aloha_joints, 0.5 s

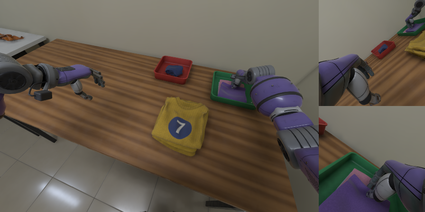R joints 71 33 -21 54 23 -48 21, 692 -420 30, 16 -5 -99, 93 -33 16, 3, tips 15 37 124, 21 55 126, 4 56 126, -13 56 122. L joints 50 67 -20 121 67 -54 9, 503 240 178, 19 -12 -97, -84 49 -23, 49, tips 15 -15 124, 21 -79 125, 3 -80 126, -13 -80 122. Torso joints 412. Base. Head 0 52. Camera 169 0 505, 62 0 -78, 0 -100 0
[0.869, 1.168, -0.347, 2.115, 1.163, -0.949, 0.152, 0.51, 0.015, -0.015, 0.124, 0.021, -0.079, 0.125, 0.003, -0.080, 0.126, -0.013, -0.080, 0.122, 1.238, 0.568, -0.371, 0.941, 0.401, -0.834, 0.368, 0.03, 0.015, 0.037, 0.124, 0.021, 0.055, 0.126, 0.004, 0.056, 0.126, -0.013, 0.056, 0.122, 0.412, 0.000, 0.000, 0.000, 0.000, 0.902]

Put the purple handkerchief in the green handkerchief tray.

[0.869, 1.168, -0.347, 2.115, 1.163, -0.949, 0.152, 0.51, 0.015, -0.015, 0.124, 0.021, -0.079, 0.125, 0.004, -0.079, 0.126, -0.013, -0.080, 0.122, 1.290, 0.555, -0.374, 0.886, 0.410, -0.825, 0.338, 0.17, 0.015, 0.031, 0.124, 0.021, 0.062, 0.126, 0.004, 0.062, 0.126, -0.012, 0.063, 0.121, 0.412, 0.000, 0.000, 0.000, -0.002, 0.902]
